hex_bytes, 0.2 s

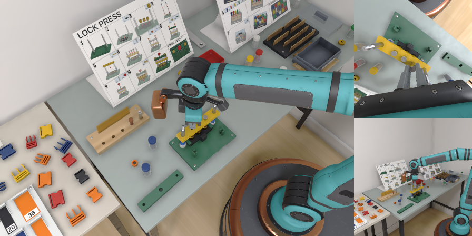R 50 827 507, 0 100 1, -6 1 -100, 14. Camera 949, 0 84 54, 100 0 0

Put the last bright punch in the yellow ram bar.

8007FE89D800800800FF7
